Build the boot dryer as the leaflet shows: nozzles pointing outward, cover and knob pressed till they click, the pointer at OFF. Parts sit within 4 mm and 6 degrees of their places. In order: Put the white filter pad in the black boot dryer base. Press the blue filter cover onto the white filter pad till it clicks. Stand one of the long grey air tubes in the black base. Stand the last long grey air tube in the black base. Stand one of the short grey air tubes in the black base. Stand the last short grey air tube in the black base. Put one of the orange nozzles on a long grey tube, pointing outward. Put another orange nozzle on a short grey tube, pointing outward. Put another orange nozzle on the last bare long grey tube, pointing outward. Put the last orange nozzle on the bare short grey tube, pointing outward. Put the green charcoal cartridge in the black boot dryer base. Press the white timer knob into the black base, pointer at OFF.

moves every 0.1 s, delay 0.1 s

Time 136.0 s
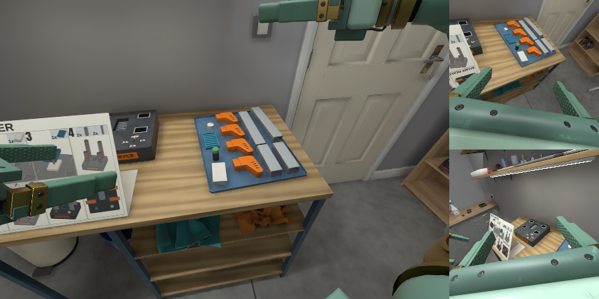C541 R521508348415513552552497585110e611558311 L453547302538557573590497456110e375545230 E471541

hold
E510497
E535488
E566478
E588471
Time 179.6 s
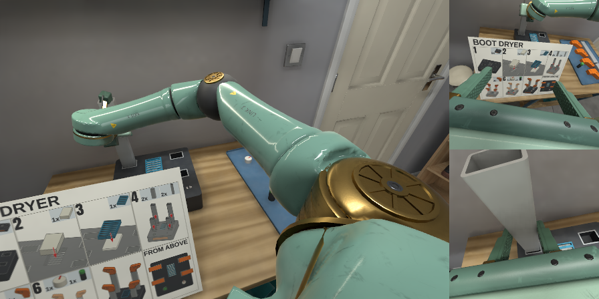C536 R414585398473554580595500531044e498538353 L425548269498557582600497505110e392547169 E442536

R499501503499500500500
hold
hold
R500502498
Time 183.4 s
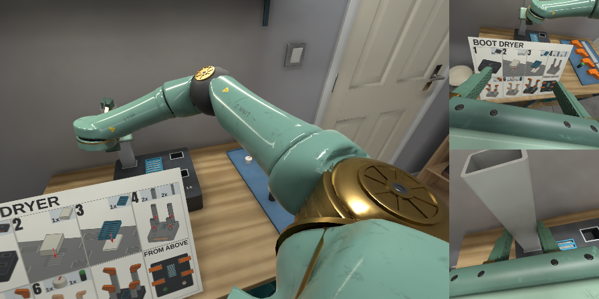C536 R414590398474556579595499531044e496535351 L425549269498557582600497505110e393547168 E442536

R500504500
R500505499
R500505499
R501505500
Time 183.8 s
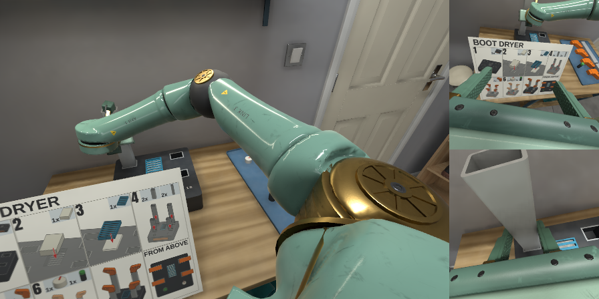C536 R414593398474556579595499531044e496536351 L425549269498557582600497505110e393547168 E442536

R501506500499500500500
R500508500
R500510500
R500513500
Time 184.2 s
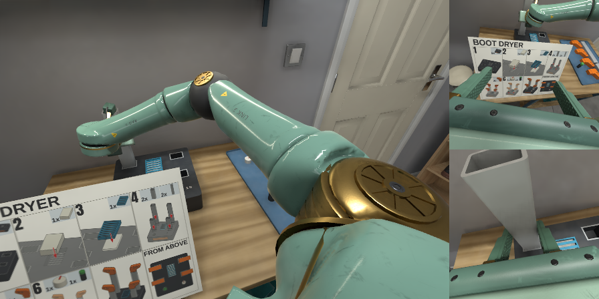C536 R414593398474556579595500531044e495537351 L425548269498557582600497505110e392548169 E442536

R501515501
R499501501500500500500
hold
hold
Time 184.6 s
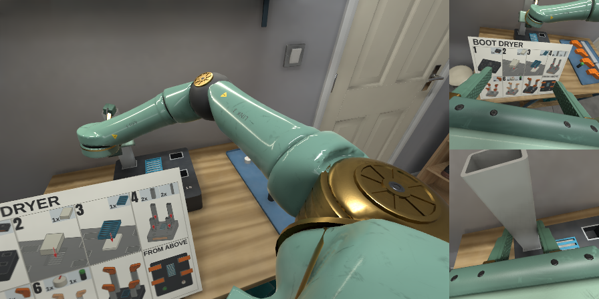C536 R414593398474555580595500531044e495537352 L425549269498557582600497505110e392548169 E442536

hold
hold
R500500500500500500500
hold
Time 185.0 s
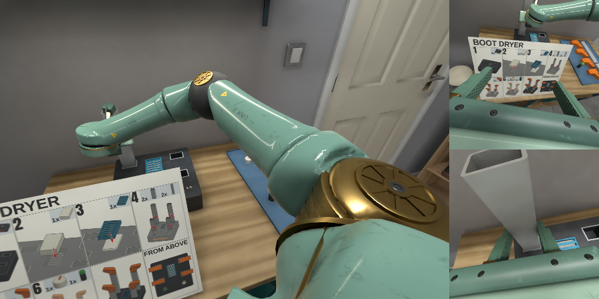C536 R414593398474555579595499531044e495537351 L425548269498557582600497505110e392547168 E442536

hold
hold
R500499500
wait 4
R501499500500500500519
hold
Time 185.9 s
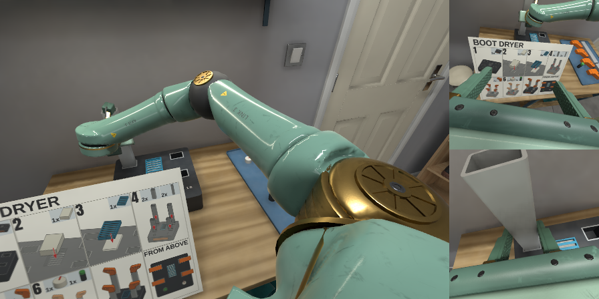C536 R414593398474555579595499531044e496537351 L425548269498557582600497505110e393547168 E442536

hold
R500500499
R502496493
R506489483500500501500
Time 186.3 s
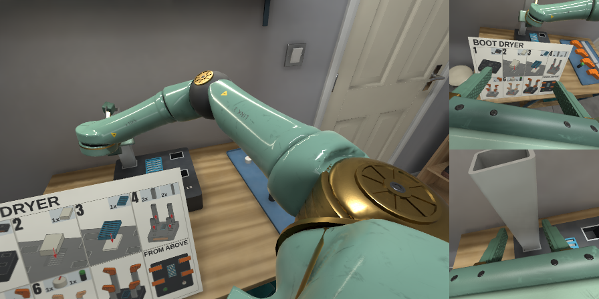C536 R414593398474555579595499531063e496537351 L425548269498557582600497505110e393547168 E442536

R508486471495499500500
R507488460485496497500
R503496454476494496500
R499506450470492496500
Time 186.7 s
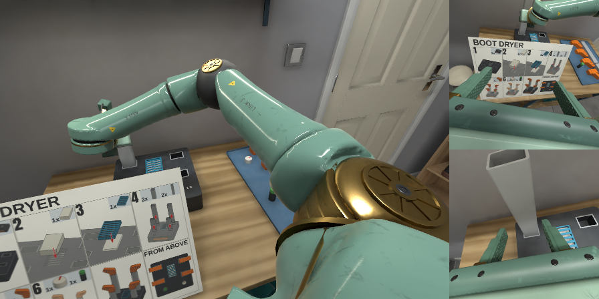C536 R416588386473563573594501534063e500531353 L425548269498557582600497505110e393548168 E442536

R494513447466492498494
R491517447465492500500
R490518447465494503500
R489518446465496506500
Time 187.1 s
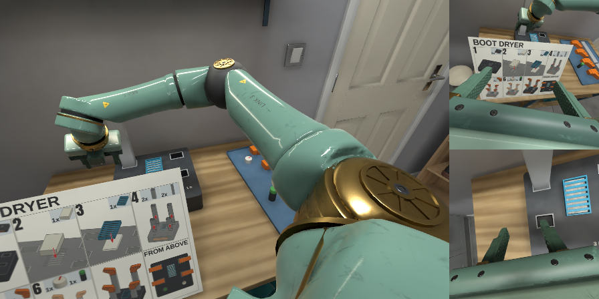C536 R414593364469589533590516541057e503533354 L425549269498557582600497505110e393548168 E442536

R492514457466498509500
R497508477467500511500
R503501501468503514500
R508493526471506515500
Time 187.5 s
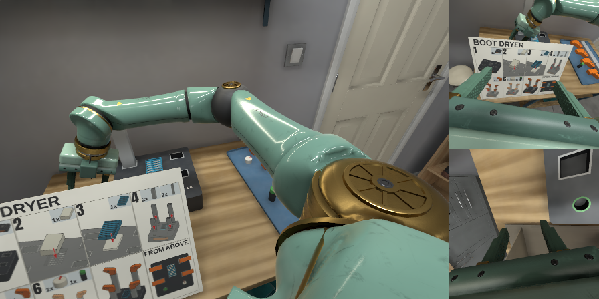C536 R411599347457589486585545529057e507545356 L425549269498557582600497505110e393547168 E442536

R512488541472509516500
R515487545474511516500
R519489545475514517500
R523491544476516518500
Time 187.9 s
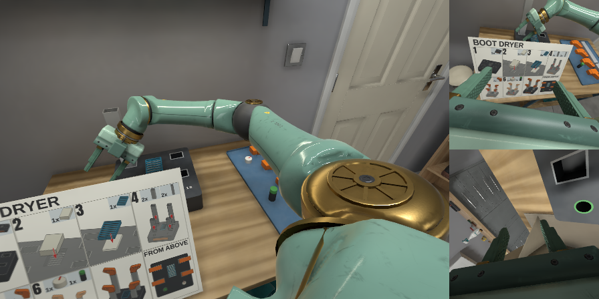C536 R416595361437566460573568496057e519555358 L425548269498557582600497505110e393547168 E442536

R526494543478518517500
R530496542480521516500
R532497540481523515500
R535498539482525514500
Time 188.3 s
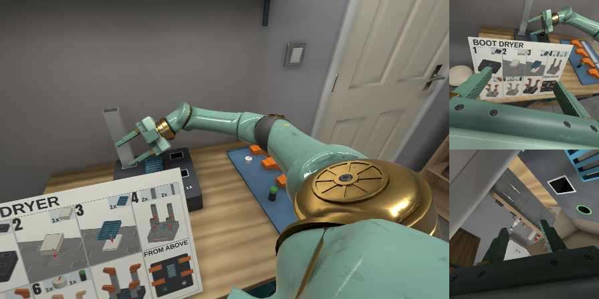C536 R426592379413534464549575456057e533564357 L425549269498557582600497505110e393547168 E442536

R536500538483527513500e543508492
R538501537484528511500
R541503536484529510500
R542505534485530509500
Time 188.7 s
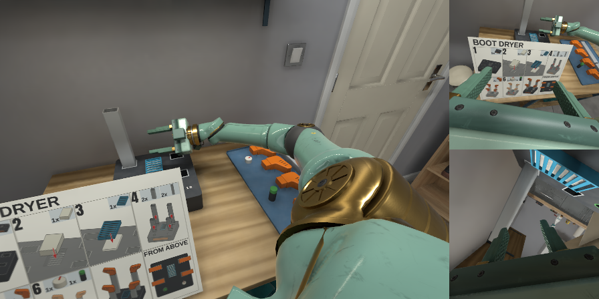C536 R442592395401511495511566425057e551567354 L425548269498557582600497505110e393548168 E442536

R543507534486530507500
R544508533486530505500
R547509532486531504500
R550510531487531503500
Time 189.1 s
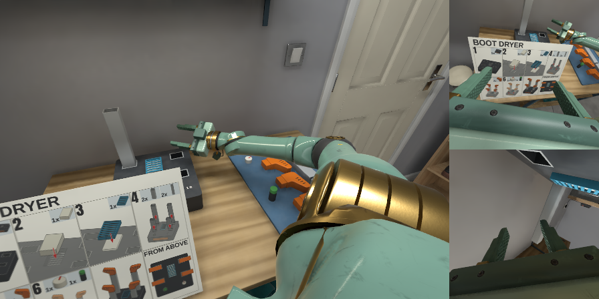C536 R460594409407503536470547417057e566573346 L425548269498557582600497505110e393548168 E442536

R552511530488531501500
R554511529488531500500
R555512527488531499500e488542466
R555512525488531499500e481535472
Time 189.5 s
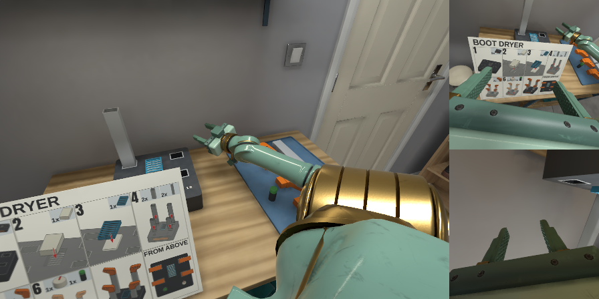C536 R481598422431511571435532431057e570590331 L425548269498557582600497505110e392547168 E442536

R556512522488530498500e478527480
R558512520487528496500e478519488
R559513518486527495500e481512497
R559512515485525495500e485505504
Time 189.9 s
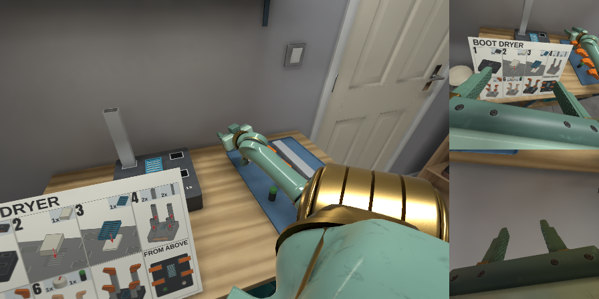C536 R505603432467528590412524460057e563602323 L425549269498557582600497505110e393548168 E442536

R560512511483523495500e490499509
R562511507481521494500
R561509501480516495500
R561507494478512498500
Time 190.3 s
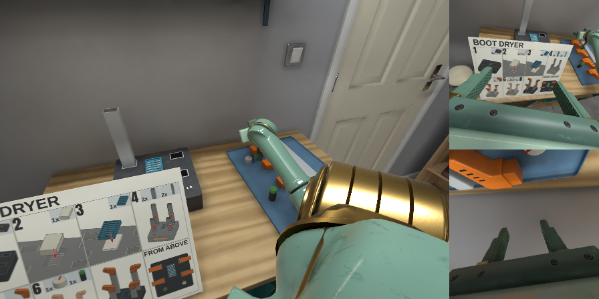C536 R531608437499551586404525485057e559601326 L425548269498557582600497505110e393547168 E442536

R560507489477506501500
R556506486478498505500
R550508486482490509500
R540511489487483513500
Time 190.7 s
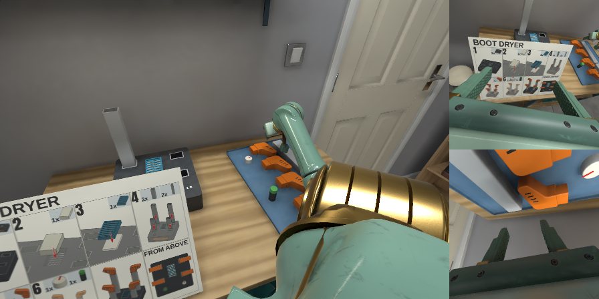C536 R556611433504576565403518485057e565595330 L425548269498557582600497505110e393547168 E442536

R527515495492484512500
R511521502497491507500
R501520504
R499509502
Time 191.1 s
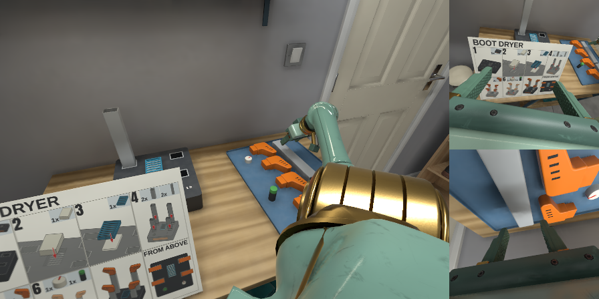C536 R568618431479582553407500463057e570590332 L425548269498557582600497505110e392547168 E442536

hold
hold
R500514504
R500527508500501499500
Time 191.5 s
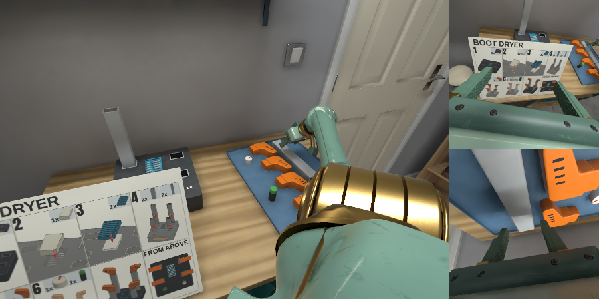C536 R568621431479582553407500463057e569590332 L425548269498557582600497505110e392547168 E442536

R500527508
R499520505
R499510502
hold
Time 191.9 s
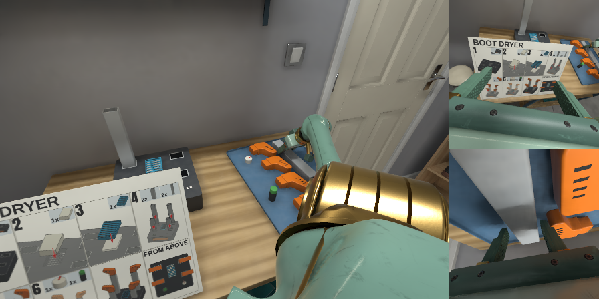C536 R567631434480582553407500464057e567590334 L425548269498557582600497505110e392547168 E442536

hold
R500500500500501500460
R500500500500501500460
R500500500500500500460
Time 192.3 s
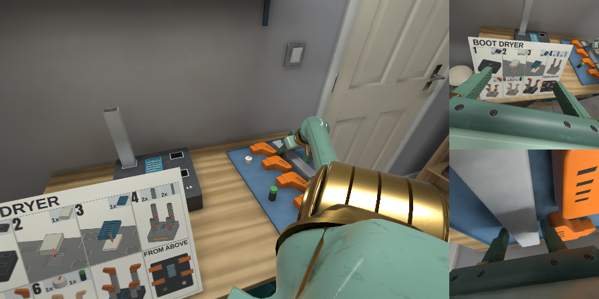C536 R567632435480582553406500465044e567590334 L425548269498557582600497505110e392547168 E442536

R500500500500500500490
R500500499500500500490
R500500499500500500490
hold
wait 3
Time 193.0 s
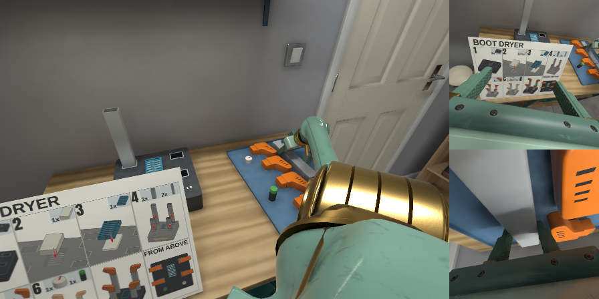C536 R567632435480582554406500465044e567590334 L425548269498557582600497505110e393547168 E442536

hold
R500484500
R498469500500499500500
R486461497503493496500
R471462494505486491500
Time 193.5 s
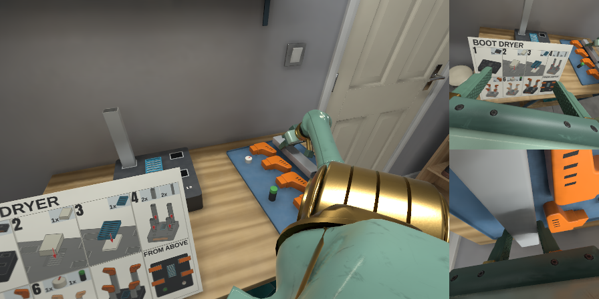C536 R566624434480582554407501463044e568589334 L425548269498557582600497505110e392547168 E442536

R459470491507479487500
R454477490509475485500
R453482490511473483500e498506495
R454484490511472481500
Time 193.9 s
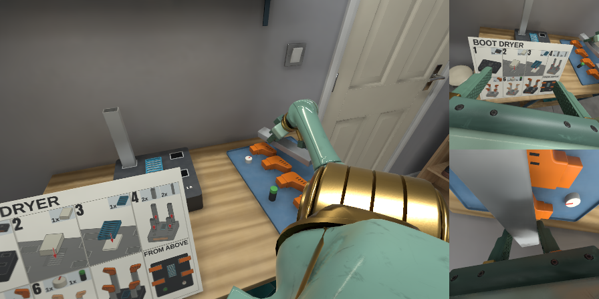C536 R549612431480579557426526438044e569591331 L425548269498557582600497505110e393547168 E442536

R456486490512471480500
R457488491512470479500
R459489491512471479500
R459488491513471478500
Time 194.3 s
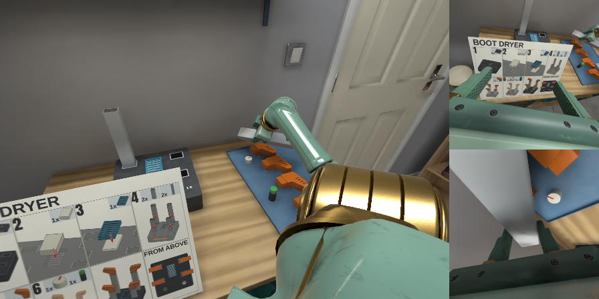C536 R530607427478576562470555422044e569591331 L425548269498557582600497505110e392547168 E442536

R459489491513472477500
R460489491513472477500
R461490492513473477500
R461490492513473476500e497484515
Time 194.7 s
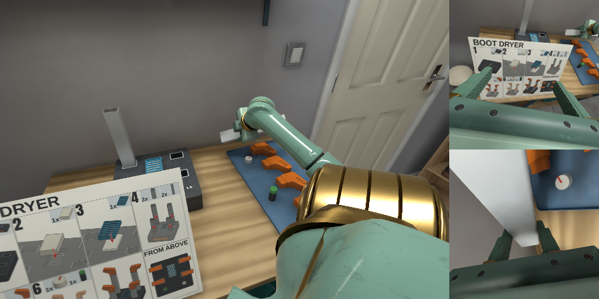C536 R512602423477571567524571433044e571586334 L425548269498557582600497505110e393547168 E442536

R460490491513473475500
R459489491513474475500
R459489491514474475500
R459490491513475476500e484480519
